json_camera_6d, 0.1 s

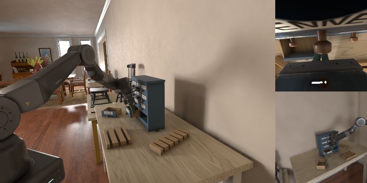R -30 146 1095, 29 91 30, 33 20 -92, 5. Base. Camera 1252, -4 -98 -21
{"arm": {"position": [-0.030, 0.146, 1.095], "rotation": [0.899, -0.368, 0.238, 0.325, 0.197, -0.925], "gripper": 0.005}, "base": [0.000, 0.000, 0.000]}

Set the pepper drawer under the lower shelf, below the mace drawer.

{"arm": {"position": [-0.030, 0.146, 1.095], "rotation": [0.899, -0.368, 0.237, 0.325, 0.200, -0.924], "gripper": 0.031}, "base": [0.000, 0.000, 0.000]}
